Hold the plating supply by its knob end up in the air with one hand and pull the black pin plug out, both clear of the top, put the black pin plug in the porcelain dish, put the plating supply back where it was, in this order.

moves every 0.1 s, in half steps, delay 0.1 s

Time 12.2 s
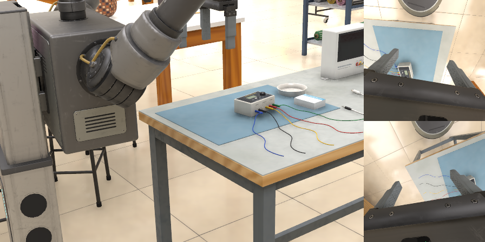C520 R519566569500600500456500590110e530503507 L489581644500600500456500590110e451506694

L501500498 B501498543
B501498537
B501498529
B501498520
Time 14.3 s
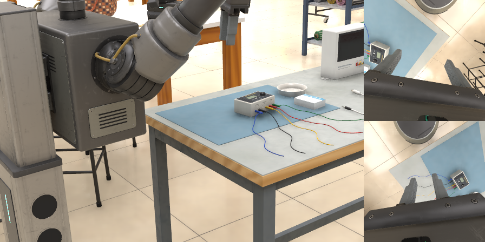C520 R527571586487599509477488597027e540505514 L489586652503600502415501552098e441504691

R527514514505532515497 L532516501500458496500
R527514514504532517500 L532514501500460496500
R525514513504534517500 L533516500500460496497
R525512513501532517500 L532516498500460496497
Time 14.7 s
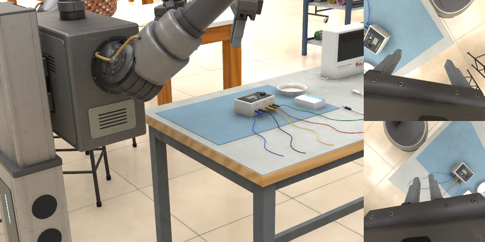C520 R531573588480597515497485599020e543509512 L495589652504600503404503529098e445506690

R525512513501532517500 L531516500500460496500
R525514513501532517500 L531516500500460496500
R527514514501532517500 L532514501500460496500
R526512511500530519500 L533514500499460494500
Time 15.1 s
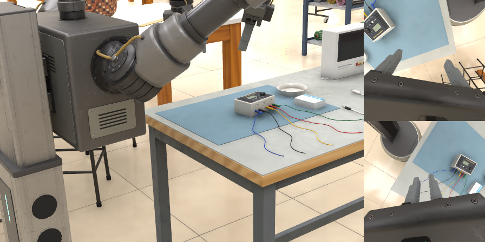C520 R537576591472593522524485596020e548517511 L502592652506600505400506499095e452509687

R526512511499530521500 L532516498499460494500
R525512513499530521500 L531516500499460494500
R527512514497530520500 L531516500499460494500
R525512513497530520500 L533514500499460494500
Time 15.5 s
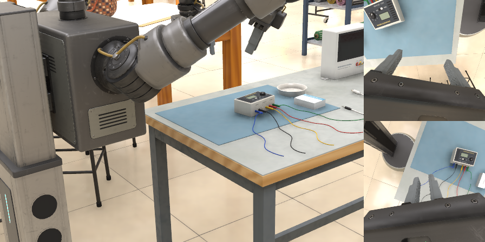C520 R542578593464589528545491589020e552523510 L508596652508600506405509471095e457512686

R525512513496530521500 L533516500499460494500
R525512513496528521500 L531516500499460494500e521506482
R527512514496528521500 L531514500500460493500e514494473
R525512513495528523500 L531514500500460493500e516496475
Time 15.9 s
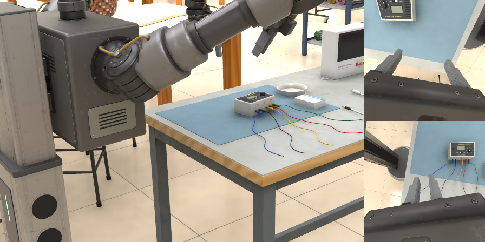C520 R547581596457584533563501578020e556528511 L515599652509599508417512446095e461514682

R525512513495528523500 L532514498499460494500
R526512511494526525500 L532516498497460493500
R527512514494526525500 L532516501497460493500
R527510514492524524500 L532516501497460493500
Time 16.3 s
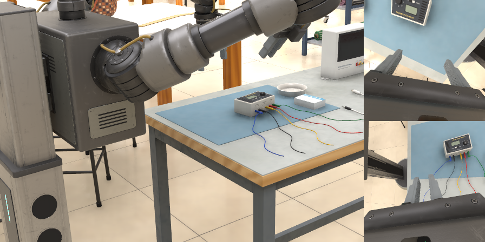C520 R552583598450578538575516565020e559534512 L521602651511599509436514425095e466516680

R525510513492524524500 L531514500497460493500
R523510512491524525500 L531514500498460492500
R526512511491524525500 L531514500498460492500
R528512512491524525500 L533516500497460493500
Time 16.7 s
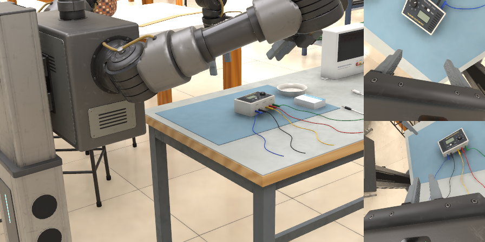C520 R557585601445571543580532550020e561539514 L528605652513599511460515410095e470520678

R527512514490524527500 L533516500497462493500
R525510513490522527500 L532516501498462492500
R525512513490522527500 L531516500496460491500e517510480
R526512511489520526500 L531514500495460492500e513502475
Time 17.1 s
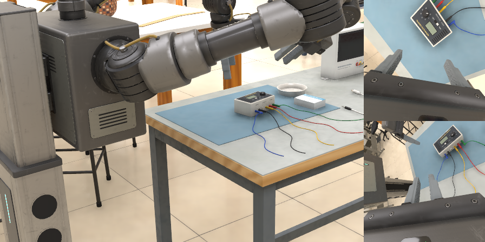C520 R563588604439564547579550535020e563544517 L534608651514598513486515402095e474524675

R526510511488520528500 L532514498495460492500e515506476
R528510512488520528500 L532514498496460491500
R527512514489520529500 L531516500496460491500
R527512514488518528500 L531516500495462492500
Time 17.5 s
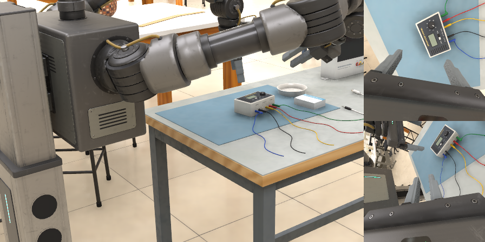C520 R568590606435556551572567519020e565548523 L541611651516598514515511402095e478527670

R525510513486516529500 L531516500495462492500
R526508511486516529500 L533514500496462491500
R526510511486516529500 L532514501496460491500
R528512512486516529500 L532514498495460490500
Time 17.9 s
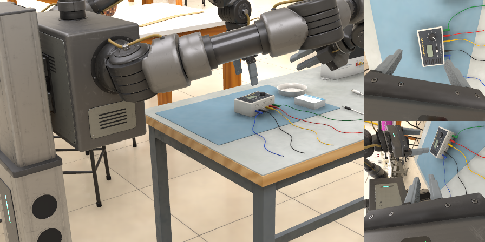C520 R574592608430547554558581505020e566550531 L547614651518597515541507409095e482532667

R528512512486516529500 L531516500494460491500
R523510512489514526500 L526514500495468492500
R515506510490510520500 L521510501497476493500
R508502505495506511500 L512504500500486496500
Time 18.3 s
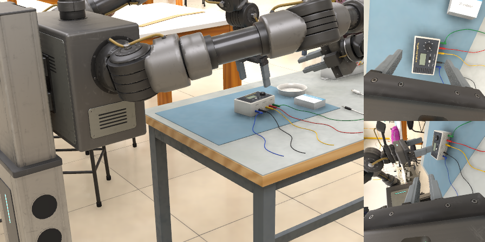C520 R579594611428538558542591492020e566553538 L553617651519597516562501422095e485537664

L504500500501494498500
R500500500
L498500499
hold
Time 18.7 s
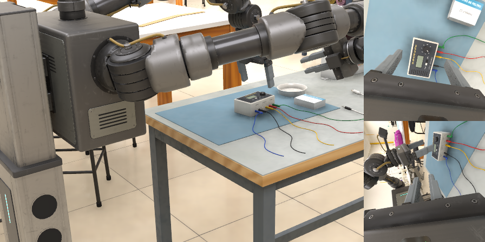C520 R579594611428537559539592490020e566554539 L554617651519597517566500425095e485537663

L500500500
L506518506500500500496
L515550514
L519572519500500500493
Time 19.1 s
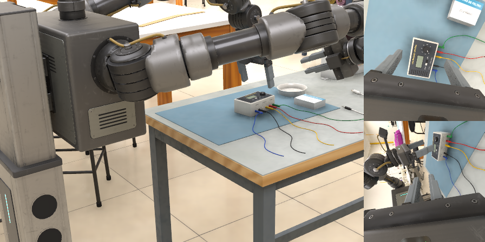C520 R579594611428537559539592490020e566554539 L554620652519597517566500424092e487540664

L517572518
L511550512
L504522505
hold
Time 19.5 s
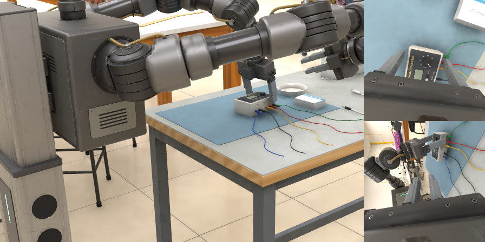C520 R580595611428537559539592490020e566554539 L557632655519597517566501425088e489548664

hold
L500500500498500499460
L500500500498500499460
L498500499500500500460
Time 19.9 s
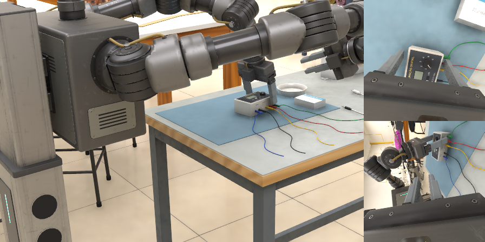C520 R579594611428537559539592490020e566554539 L557632655520597517566500424088e489548664

hold
L500498500500500500460
L500498500500500500490
L500498500500500500490
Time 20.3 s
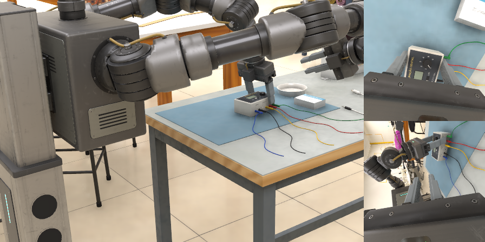C520 R579594611428537559539592490020e566554539 L557632655519597517566500424070e489548664

L500498500500500500490
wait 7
L498496499
hold
hold
hold
R492508509498498499500 L499482497
R486516519498496499500 L500464496497500498500
R478526528498492499500 L505448489487500490500
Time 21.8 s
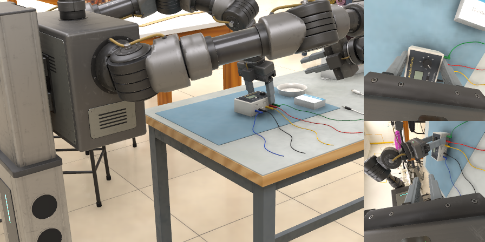C520 R579595612427537558539592490020e566555540 L557630654520597517565500424070e488546664

R473530532498492499500 L507442485478498482500
R470534538497490498500 L511442483473498476500
R471534539497490498500 L509444482471500475500
R477528533499492497500 L509454482473500479500
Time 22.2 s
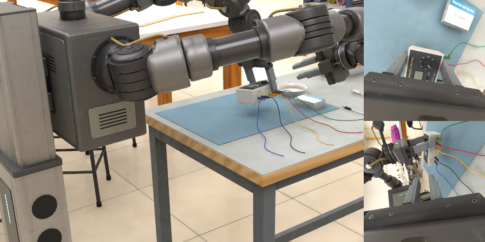C520 R574601618425538554540591491020e566557545 L559621652530595506565484426070e484542673

R481522523498494499500 L507464485478500482500
R490512513 L504480490487500490500
L500490496
hold
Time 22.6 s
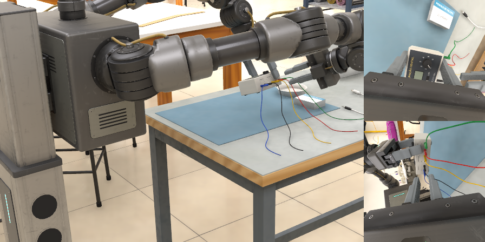C520 R571605623423540549541591492020e565559550 L560614649542591492562466430070e478542684

hold
R498500499
hold
L500500500
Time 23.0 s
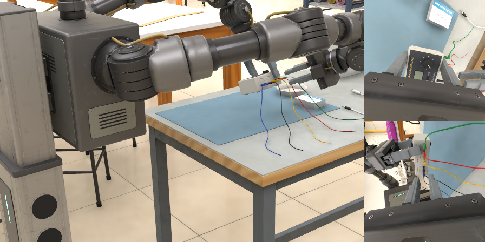C520 R571606623423540549541591492020e565559550 L560614649542591492562466430070e478542684

hold
hold
hold
R490504508
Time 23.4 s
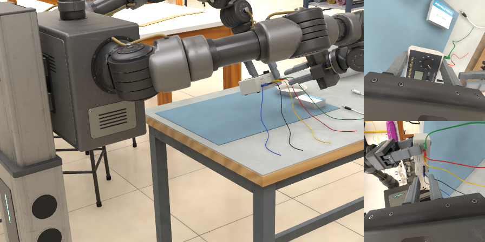C520 R571606623423540549541591492020e565559550 L561614649541591493562466430070e478542684

R478510517503500499500
R464516527
R457522527
R457520527
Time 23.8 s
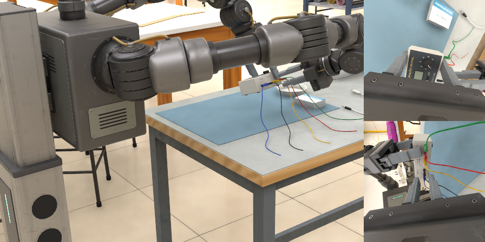C520 R565609628423539550542591493020e566564549 L561614649541591492562466430070e478542684

R462518523
R470514519
R477510514e500524507
R488506509e499514509
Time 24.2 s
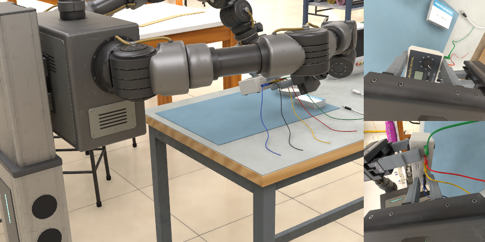C520 R558612631423539550542591493020e566570548 L561614649541591493562466430070e478542684

Re499504506
hold
R498498499500498500480
hold
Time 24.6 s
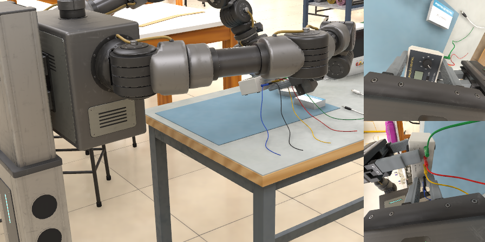C520 R558612632423539550542591493020e566571550 L561614649541591493562466430070e478541684

hold
hold
L498498499
hold
hold
